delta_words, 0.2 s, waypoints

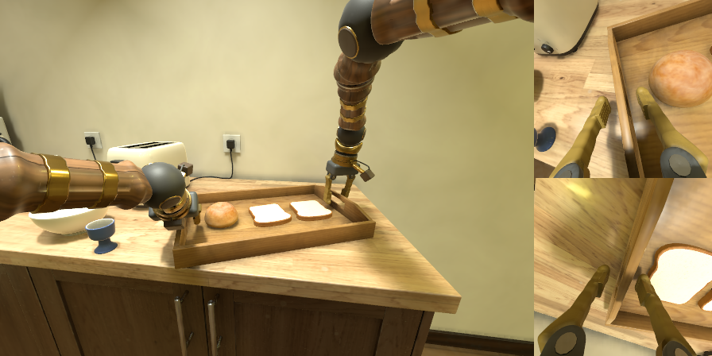R 222 236 600, -4 98 17, -97 0 -25, 42. L -203 237 451, -19 66 73, 97 0 25, 42. Camera 280, 0 28 96, 100 -1 0

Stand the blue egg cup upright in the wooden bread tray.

R right 2 up 16 near 1 tipaway 0 L left 1 up 10 near 8 tipaway 1
